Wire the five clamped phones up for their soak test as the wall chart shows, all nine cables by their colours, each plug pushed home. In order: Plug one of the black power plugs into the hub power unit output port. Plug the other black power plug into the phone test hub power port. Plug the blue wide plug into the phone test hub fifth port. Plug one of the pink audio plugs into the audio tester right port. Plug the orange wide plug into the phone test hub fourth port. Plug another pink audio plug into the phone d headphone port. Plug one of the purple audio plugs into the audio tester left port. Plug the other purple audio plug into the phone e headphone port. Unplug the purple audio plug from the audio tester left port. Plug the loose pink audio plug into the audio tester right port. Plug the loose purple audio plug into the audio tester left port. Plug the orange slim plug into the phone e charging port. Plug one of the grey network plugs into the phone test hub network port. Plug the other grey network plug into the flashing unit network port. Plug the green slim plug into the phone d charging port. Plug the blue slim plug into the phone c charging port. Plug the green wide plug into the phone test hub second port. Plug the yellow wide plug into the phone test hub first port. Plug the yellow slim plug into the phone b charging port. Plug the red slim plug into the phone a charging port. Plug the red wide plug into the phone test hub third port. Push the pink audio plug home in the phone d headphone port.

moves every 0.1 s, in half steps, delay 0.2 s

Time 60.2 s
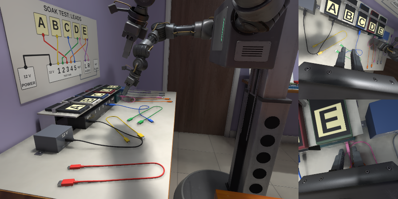C516 R459567513451587510521500598025e513469552 L474506418466588534515469594016e513439336

R544486513500562500500
R544492513501564498500e483484434
R546496514501564498500e484470423
R546494514503564499500e488462423
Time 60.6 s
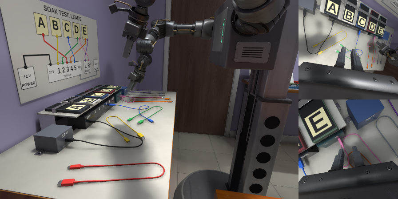C516 R468562516458587526554501584025e511467544 L474506418466588534515469594016e513440336

R546496514502564501500e493466431
R544496513500564500500e495478441
R544496513501564498500e498482451
R545498511501564498500e499486462
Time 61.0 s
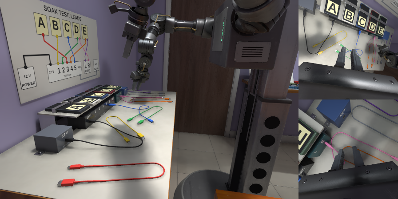C516 R477561518473587542585501553025e509460530 L475506418466588534515469594016e513440336

R545498511501564498500e500486465
R544496509500564500500e500494485
R543496506500564500500e500496489
R544498509500562500500e500500500
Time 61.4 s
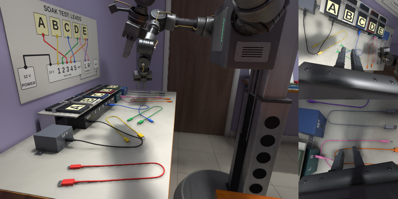C516 R486561521494587549599500511025e509457524 L474506418466588534515469594016e513440336

R542498508500562500500e500500509
R543498506498562499500e501498518
R544498504499564497500e501498522
R544496504501564498500e501502531
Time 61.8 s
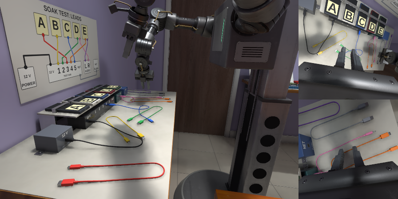C516 R495560522515587547595501468025e509457526 L474506418466588534515469594016e513440336

R544498504500562500500
R545498502500562500500
R545500502500562500500
R543502502500562500500e510502557
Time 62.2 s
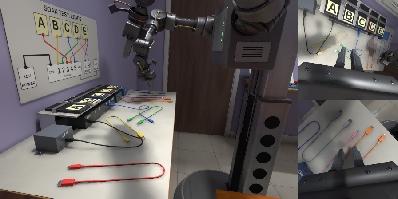C516 R504560523534587536572501431025e509458534 L474506418466588534515469594016e513440336

R543504502498564499500e515500566
R544506500498564499500
R543514497498562499500
R540520498500560500500
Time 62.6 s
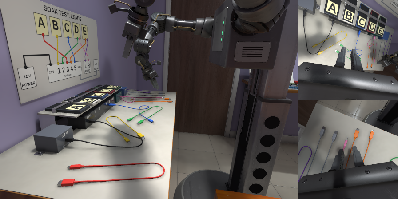C516 R512560523546587518536500407025e512460548 L474506418466587534515469594016e513440336

R533526499500546500500
R525528498500530500500
R514518498
R505508498500506500500
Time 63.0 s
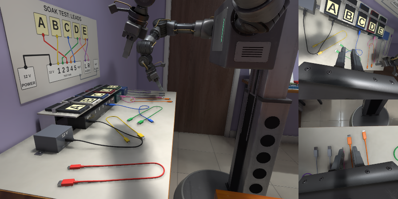C516 R520564523550587500501500400025e517467561 L474506419466588534515469594016e513440336

hold
hold
hold
R509512500
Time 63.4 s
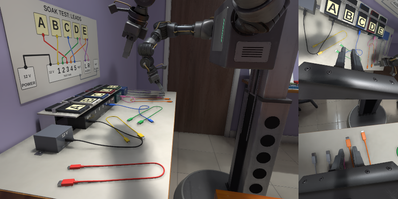C516 R521566522550587498496500400025e517468563 L474506418466588534515469594016e513440336

R516528498500498500500
R525538498
R525540498
R522534499499500497500
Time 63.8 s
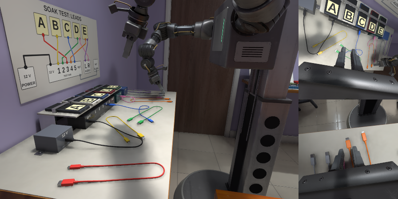C516 R524571522550587498497500400025e517472563 L474506418466588534515469594016e513440336

R515526500
R509518500500500500500
R507514499
hold
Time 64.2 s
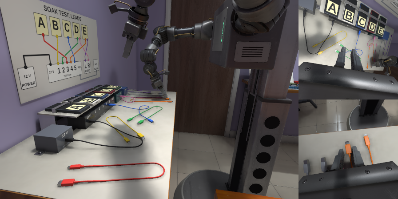C516 R527576522551586498497500400025e518477563 L474506418466588534515469594016e513440336

R504502502
hold
hold
hold
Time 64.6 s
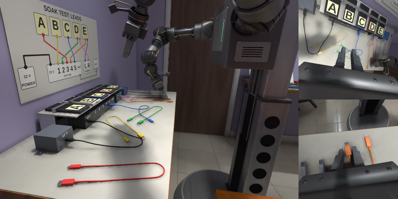C516 R528577522550586498497500400025e518477563 L474506418466588534515469594016e513440336

R500500500500500500497
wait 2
R500500500500500500497
R500500500500500500497
hold
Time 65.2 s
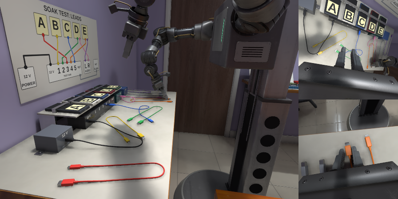C516 R528577522550586498497500400021e518477563 L474506418466588534515469594016e513440336

R500500500500500500497
hold
R500500500500500500497
hold
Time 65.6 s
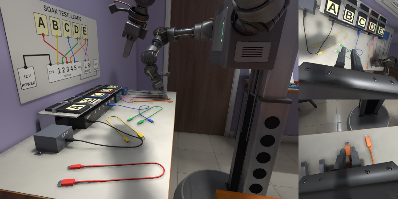C516 R528577522550586498497500400015e518477563 L474506418466588534515469594016e513440336

R500494500
R501482498
R500468496500494500497
R498456490500484500500
R492454479500468500500
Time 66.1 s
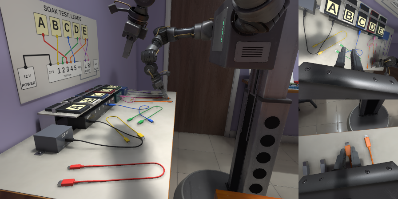C516 R528574522550586499498500400015e518475563 L474506418466588534515469594016e513440336

R488462468500452500500
R487474461500442500500
R486484459500438500500
R485492460500438500500
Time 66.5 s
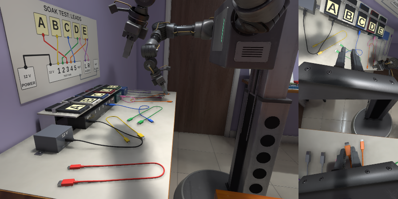C516 R526567516548587513527500404015e513469551 L474506418466588534515469594016e513440336

R484496462500438500500e482482393
R484498462500438500500e488482394
R482498461500438500500e493482398
R482500461502438501500
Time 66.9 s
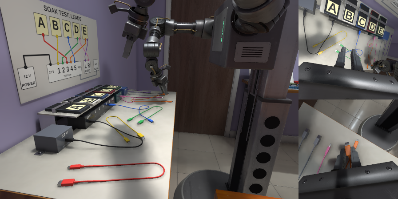C516 R523566508538586532565499424015e508465530 L474506418466588534515469594016e513440336

R482500461500438500500
R482500461500440500500
R482500461499438502500
R483500460499438502500
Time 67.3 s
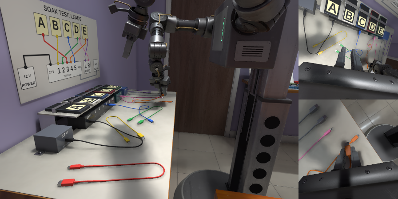C516 R518566499519586547593499463015e509463512 L474506418466588534515469594016e513439336

R481500459500440500500
R481500459500438500500e517484431
R481500459500438500500e518486440
R481498459499438502500e511502461
